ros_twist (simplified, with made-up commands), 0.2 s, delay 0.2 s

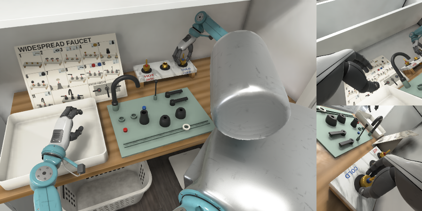R 538 -537 90, 0 0 -100, 48 88 0, 41, tips 15 19 124, 21 74 125, 4 75 125. L 588 109 148, 35 -78 -52, -37 39 -84, 40, tips 15 -19 124, 21 -75 125, 4 -74 125. Base. Camera 81 375 709, 40 -60 -69, -82 -57 2

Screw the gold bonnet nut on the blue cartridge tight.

right_twist: {linear: {x: 0.001, y: -0.004, z: 0.000}, angular: {x: 0.00, y: 0.00, z: 0.00}}
right_gripper: {position: 0.026}
right_thumb: {thumb_x: 0.001, thumb_y: 0.013, thumb_z: 0.000}
right_index: {index_x: 0.000, index_y: -0.016, index_z: 0.000}
right_middle: {middle_x: 0.000, middle_y: -0.015, middle_z: 0.000}
left_twist: {linear: {x: 0.000, y: 0.000, z: 0.000}, angular: {x: 0.00, y: 0.00, z: 0.00}}
left_gripper: {position: 0.040}
left_thumb: {thumb_x: 0.000, thumb_y: 0.000, thumb_z: 0.000}
left_index: {index_x: 0.000, index_y: 0.000, index_z: 0.000}
left_middle: {middle_x: 0.000, middle_y: 0.000, middle_z: 0.000}
cmd_vel: {linear: {x: 0.000, y: 0.000}, angular: {z: 0.00}}
